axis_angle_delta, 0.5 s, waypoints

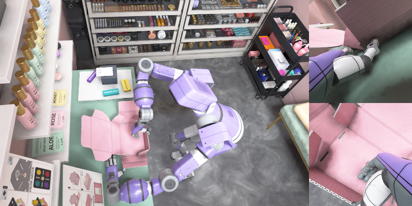R 423 0 850, -42 7 -91, 91 -4 -42, 57, tips 15 9 124, 21 80 125, 4 83 124, -12 79 122. L 614 179 784, -3 -34 -94, -8 94 -34, 57, tips 91 -76 67, 26 -143 97, 4 -153 102, -17 -142 101. Base. Camera 566 588 2180, -17 -51 -84, -98 18 8

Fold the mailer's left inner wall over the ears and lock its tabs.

right position: 0.1 -0.1 -0.2; rotation: 0.03 1.00 0.03 7.3; gripper: 5.7; thumb: -0.1 0.1 0.0; index: 0.0 0.1 0.0; middle: 0.0 0.2 0.1; ring: 0.0 0.0 0.0
left position: -3.0 -3.0 1.9; rotation: -0.07 0.98 0.20 20.9; gripper: 6.7; thumb: 0.7 1.2 0.1; index: 0.0 0.0 0.0; middle: 0.0 0.0 0.0; ring: -0.1 -0.3 -0.4
base: 0.0 0.0 0.0
